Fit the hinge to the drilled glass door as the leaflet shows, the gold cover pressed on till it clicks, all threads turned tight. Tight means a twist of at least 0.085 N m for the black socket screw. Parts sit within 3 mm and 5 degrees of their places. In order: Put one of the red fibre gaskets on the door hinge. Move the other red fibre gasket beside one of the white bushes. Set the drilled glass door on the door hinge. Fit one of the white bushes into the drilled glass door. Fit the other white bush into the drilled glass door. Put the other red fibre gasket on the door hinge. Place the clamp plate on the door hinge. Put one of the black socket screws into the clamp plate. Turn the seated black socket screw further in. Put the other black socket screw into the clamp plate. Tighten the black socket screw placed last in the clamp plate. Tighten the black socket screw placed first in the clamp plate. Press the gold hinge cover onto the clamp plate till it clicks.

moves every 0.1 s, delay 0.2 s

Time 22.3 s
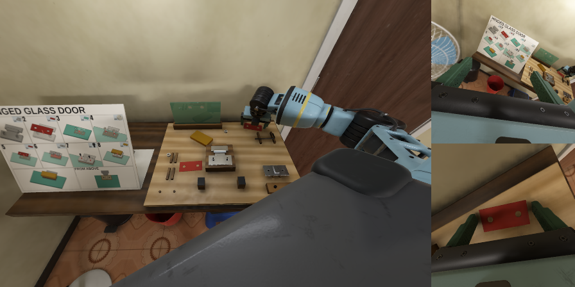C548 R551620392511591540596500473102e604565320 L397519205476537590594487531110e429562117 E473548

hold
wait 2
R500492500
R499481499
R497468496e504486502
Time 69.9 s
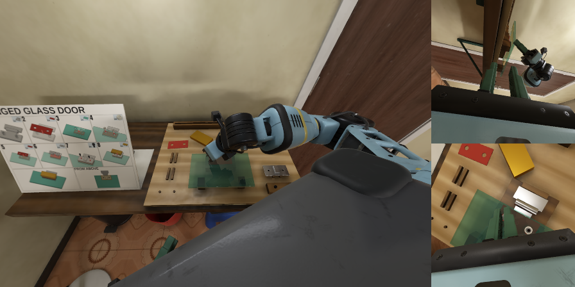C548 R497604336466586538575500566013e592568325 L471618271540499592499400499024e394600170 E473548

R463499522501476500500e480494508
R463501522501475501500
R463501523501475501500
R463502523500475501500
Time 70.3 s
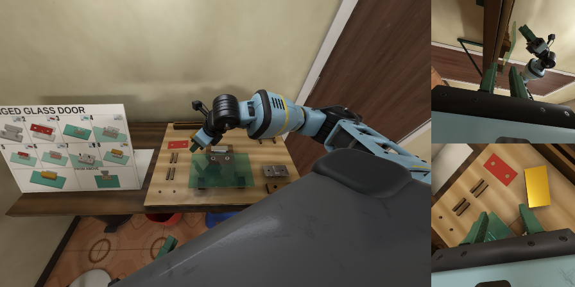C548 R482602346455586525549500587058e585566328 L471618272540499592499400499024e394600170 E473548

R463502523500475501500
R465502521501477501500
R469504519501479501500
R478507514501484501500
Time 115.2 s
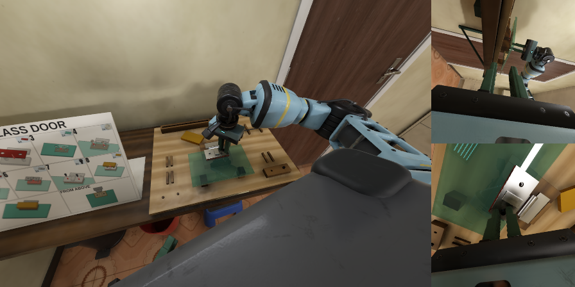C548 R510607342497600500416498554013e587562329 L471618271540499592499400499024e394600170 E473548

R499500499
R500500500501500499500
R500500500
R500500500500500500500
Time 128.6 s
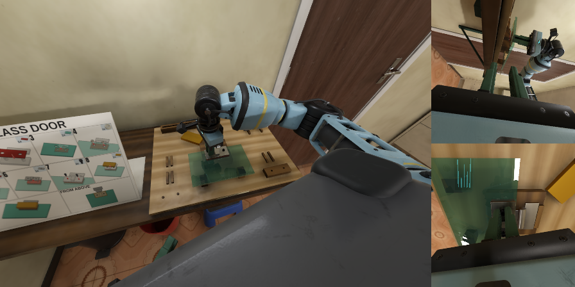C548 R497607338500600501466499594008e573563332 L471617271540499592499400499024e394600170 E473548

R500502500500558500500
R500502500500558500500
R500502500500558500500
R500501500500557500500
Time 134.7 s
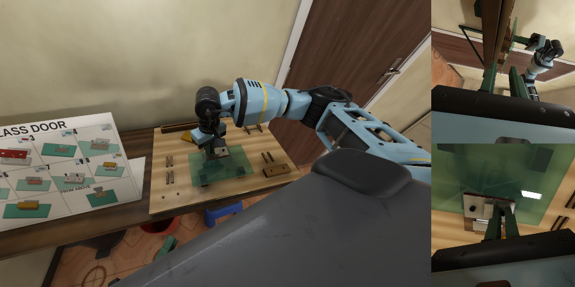C548 R497608338500600500413500450009e574554334 L471618272540499592499400499024e394600170 E473548

R500500500499559500500
R500500500499559501500
R500500500500559500500
R500500500500559500500
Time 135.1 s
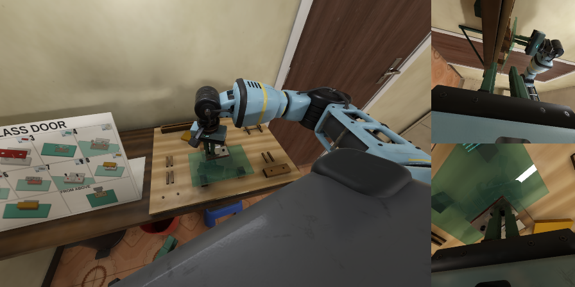C548 R497608338500600500406500535009e574555333 L471618272540499592499400499024e394600170 E473548

R500500500500559500500
R500500500500559500500
R500500500500559500500e501502500
R500500500500558500500
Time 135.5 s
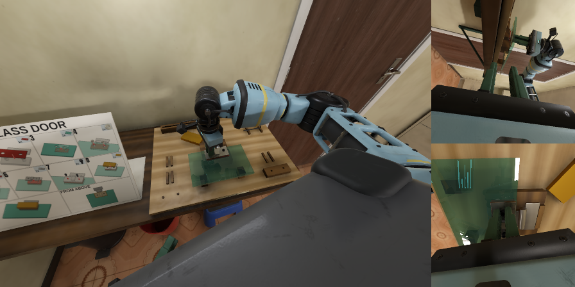C548 R497608338500600500469500595009e573558333 L471618272540499592499400499024e394600170 E473548

R500500500500558500500
R500500500500559500500
R500500500500559500500
R500500500500559501500
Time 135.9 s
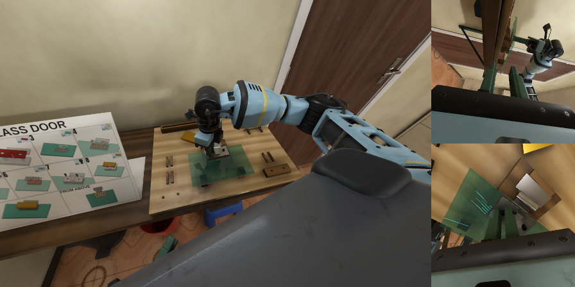C548 R497608338500600500553500585009e573559333 L471618271540499592499400499024e394600170 E473548

R500500500500558501500
R500500500500558500500e500503499
R500500500499559500500
R500500500499559500500
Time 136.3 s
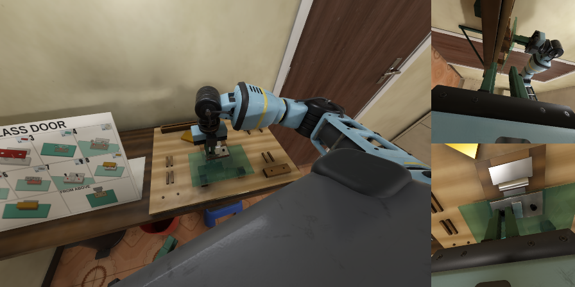C548 R497608338500600500599500513009e573562332 L471618271540499592499400499024e394600170 E473548

R500500500500559500500
R500500500500559500500
R500500500500559500500
R500500500500546500500
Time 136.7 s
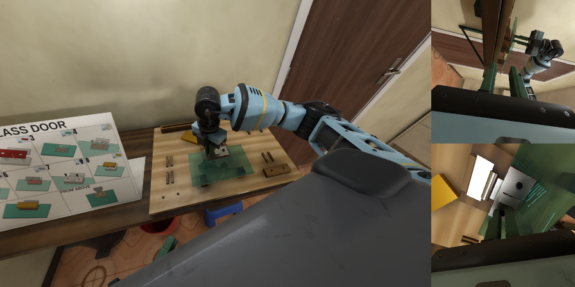C548 R497608338500600500573500431009e573565331 L471618272540499592499400499024e394600170 E473548

R500500500500522500500e501499500
R500500500500506500510
R500500500500500500505
hold
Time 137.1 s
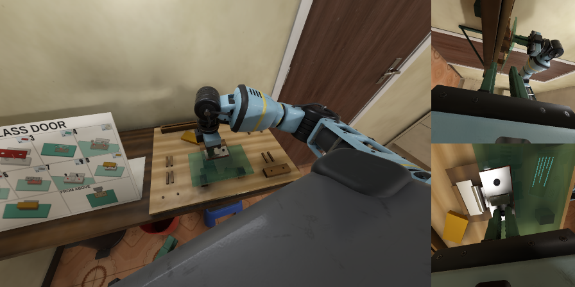C548 R497608338500600500528500404011e572567331 L471618272540499592499400499024e394600170 E473548

hold
R500498500500487500500
R500495500500464500500
R500494500500447500500
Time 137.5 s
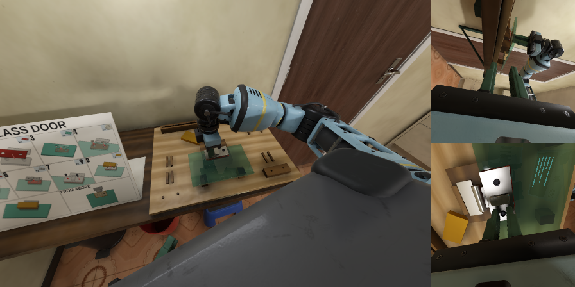C548 R497608338500600500530500405014e572566331 L471618272540499592499400499024e394600170 E473548

R500497500500441500500
R500500500500441500500
R500500500500441500500
R500500500500442500500
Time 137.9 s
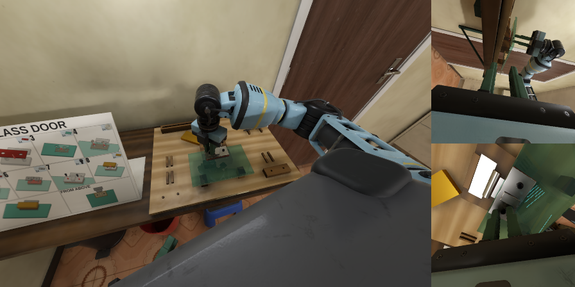C548 R497606338500600500589500454014e573563332 L471618272540499592499400499024e394600170 E473548

R500500500500442500500
R500500500501441500500
R500500500501441500500
R500500500500442500500e501492502
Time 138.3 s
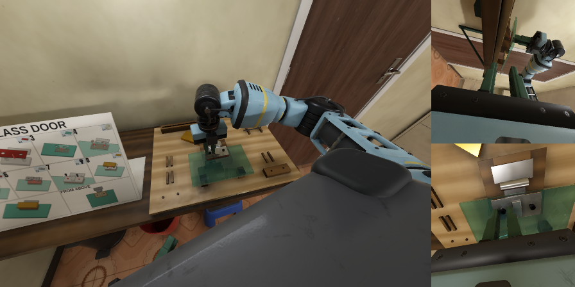C548 R496606338500600500592500539014e573561332 L471618272540499592499400499024e394600170 E473548

R500499500500441500500
R501500500500440500500
R500500500500441500500
R500500500500441500500
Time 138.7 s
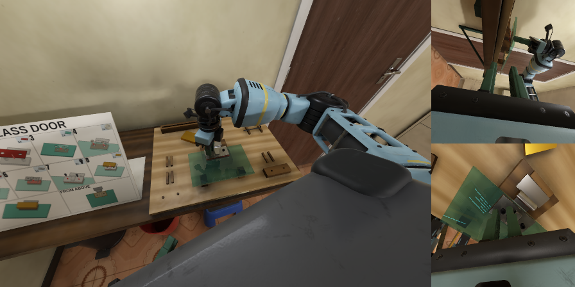C548 R497606338500600500528500596014e573558333 L471618271540499592499400499024e394600170 E473548

R500500500500442500500
R500500500500441500500
R500500500500441500500
R500500500500441500500e500493501
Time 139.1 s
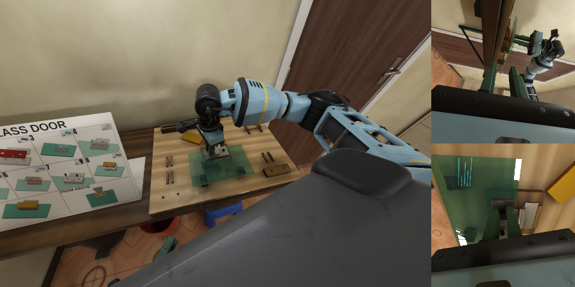C548 R497606338500600500444500583014e574557333 L471618271540499592499400499024e394600170 E473548

R500500500501441500500
R500500500501442500500
R500500500500441500500
R500500500500441500500
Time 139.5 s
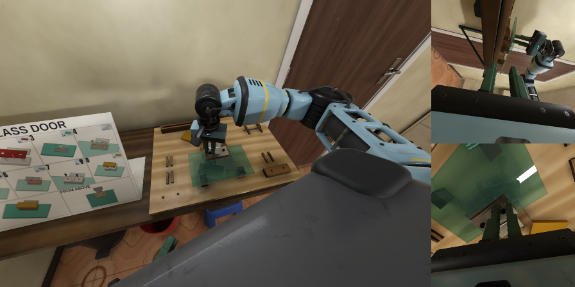C548 R497606338500600500400500508014e574555333 L471618272540499592499400499024e394600170 E473548

R500500500500442500500
R500500500500441499500
R500500500500441500500
R499502500500454500500
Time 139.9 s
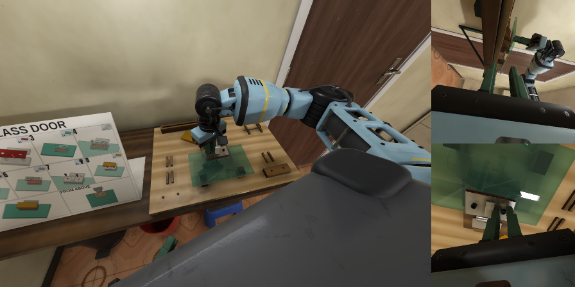C548 R497606338500600500430500428014e574554333 L471618271540499592499400499024e394600170 E473548

R500505500501479500500
R500505500e500498500
R500503500500499500500
hold
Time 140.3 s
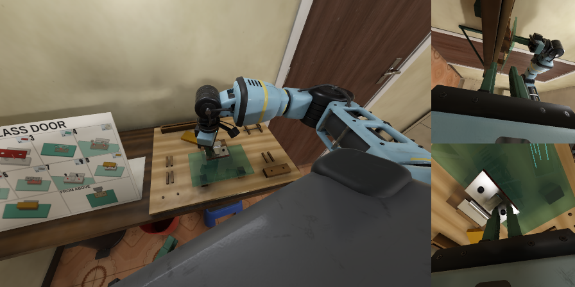C548 R497608338500600500476500403014e574554334 L471618271540499592499400499024e394600170 E473548

hold
hold
R500500500500501500486
hold
hold
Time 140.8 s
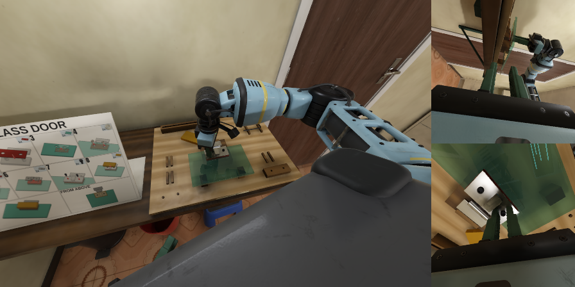C548 R497608338500600500477500403014e574553334 L471618272540499592499400499024e394600170 E473548

hold
R500500500500513500500
R500500500500536500500
R500500500500553500500
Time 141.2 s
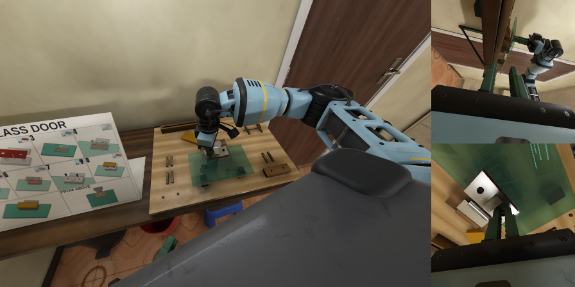C548 R497608338500600500476500403008e574553334 L471618272540499592499400499024e394600170 E473548

R500500500500558500500
R500500500500559500500
R500500500500560500500
R500500500500559501500e501501500
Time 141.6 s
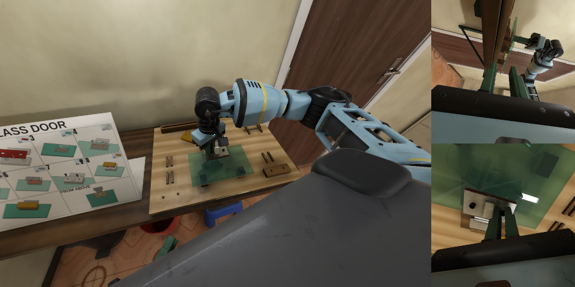C548 R497608338500600500420500440008e574555333 L471618272540499592499400499024e394600170 E473548

R500500500500558501500
R500500500499559501500
R500500500499560500500
R500500500500559500500
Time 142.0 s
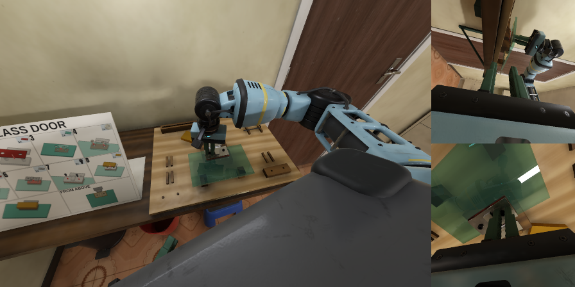C548 R497608338500600501403500524008e574556333 L471618271540499592499400499024e394600170 E473548

R500500500500558500500
R500500500500559500500
R500500500500560500500
R500500500500559500500e500502499
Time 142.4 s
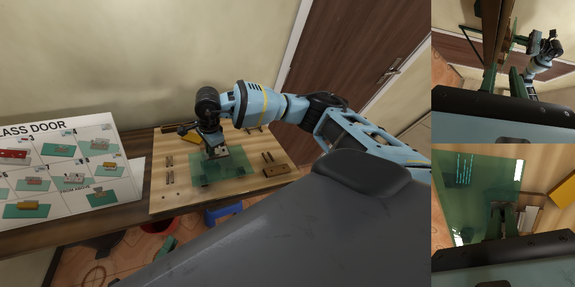C548 R497608338500600500458500591008e574558333 L471618271540499592499400499024e394600170 E473548

R500500500500558500500
R500500500500559500500
R500500500500559500500
R500500500500559500500
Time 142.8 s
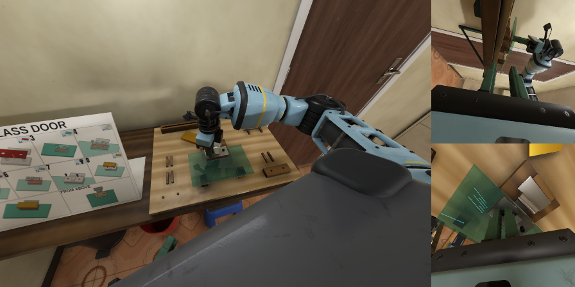C548 R497608338500600500544500590008e573560333 L471618272540499592499400499024e394600171 E473548

R500500500500559501500
R500500500500559501500
R500500500500559500500e499504500
R500500500500559500500
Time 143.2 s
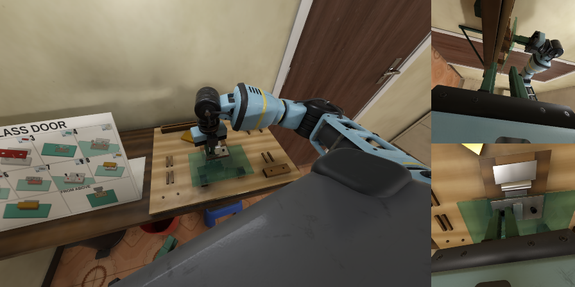C548 R497608338500600500597500523008e573563332 L471618272540499592499400499024e394600170 E473548

R500500500499559500500
R500500500499558500500
R500500500500558500500
R500500500500545500500
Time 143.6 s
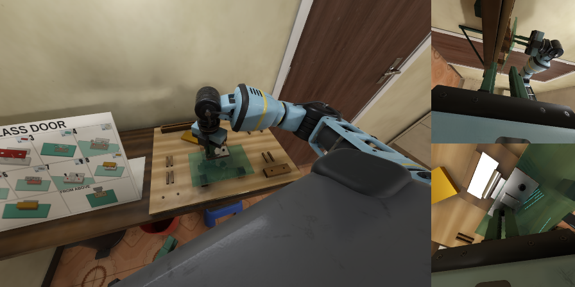C548 R497608338500600500579500438008e573565331 L471618271540499592499400499024e394600170 E473548

R500500500500523500500
R500500500500506500510
R500500500500500500506
hold
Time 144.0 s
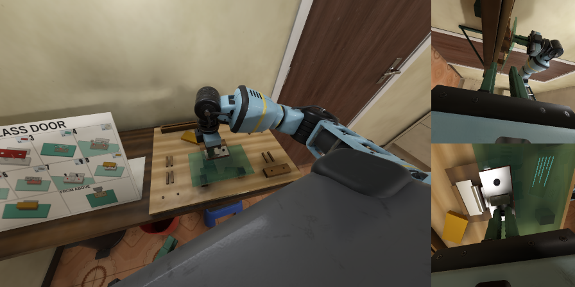C548 R497608338500600500527500404008e572568330 L471618271540499592499400499024e394600170 E473548

hold
R500498500500487500500
R500494500500463500500
R500494500500447500500
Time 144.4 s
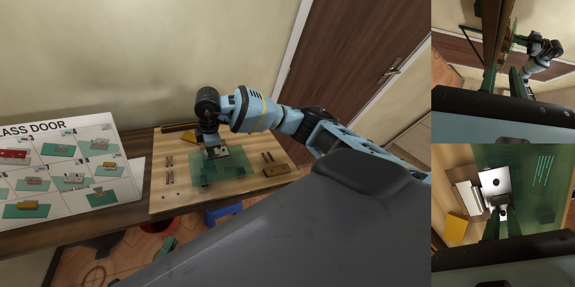C548 R497608338500600500527500404014e572568330 L471618271540499592499400499024e394600170 E473548

R500497500500442500500
R500499500500442500500e502490502
R500500500500441500500
R500500501501441500500
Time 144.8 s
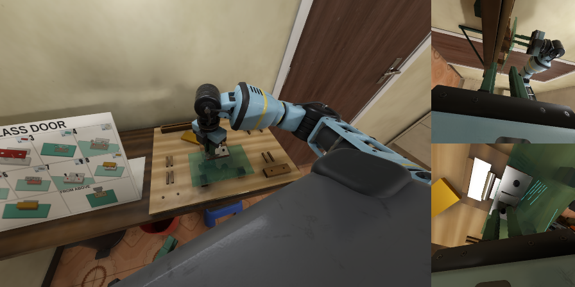C548 R497606338500600500582500442014e572565331 L471618271540499592499400499024e394600170 E473548

R500501500500440500500
R500500500500441500500
R500500500500442500500
R500500500501442500500
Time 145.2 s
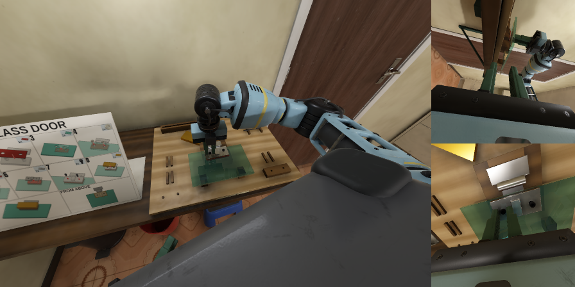C548 R497606338500600500596500528014e573562332 L471618272540499592499400499024e394600170 E473548

R501500500501441500500
R500499500500441500500
R500499500500441500500
R500500500500441500500e501492502
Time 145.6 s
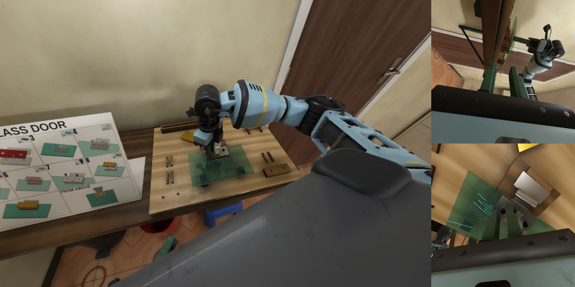C548 R497606338500600501540500592014e573560333 L471618272540499592499400499024e394600170 E473548

R500501500500441500500
R500500500500441500500
R500499500500441500500
R500500500500441500500
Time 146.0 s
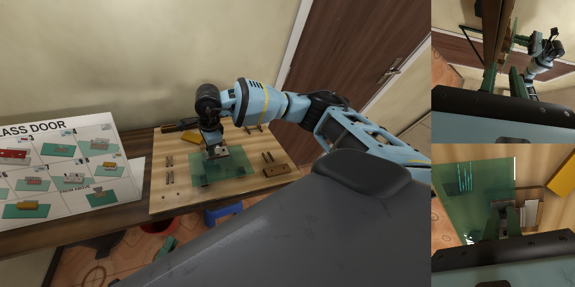C548 R497606338500600500454500589014e574557333 L471618271540499592499400499024e394600170 E473548

R500500500500441500500
R500500500501441500500
R500500500501442500500
R500500500500441500500e500493501
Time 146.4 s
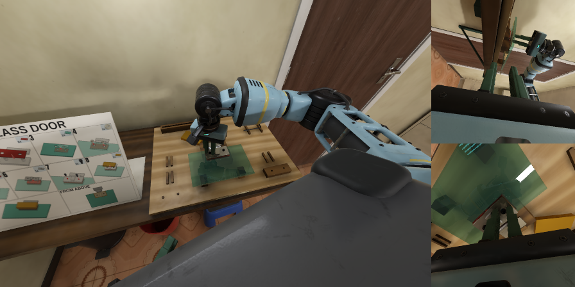C548 R497606338500600500402500520014e574556333 L471617271540499592499400499024e394600170 E473548

R500500500500441499500
R500500500500442500500
R500501499500441500500
R500502500501455500500
